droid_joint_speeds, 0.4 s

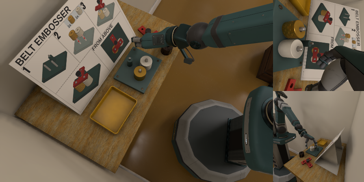R joints 15 14 124 -11 -54, 587 -164 99, 29 -58 -76, 91 42 3, 60, tips 15 9 124, 21 84 125, 4 84 125. Torso joints 477. Camera 541 273 718, 5 -34 -94, -97 -24 3

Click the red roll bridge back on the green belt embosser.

[0.26, 0.27, -0.03, -0.52, -0.43, 0.38, 0.000, 0.000, 0.000, 0.000, 0.000, 0.000, 0.000, 0.000, 0.000, 0.000]
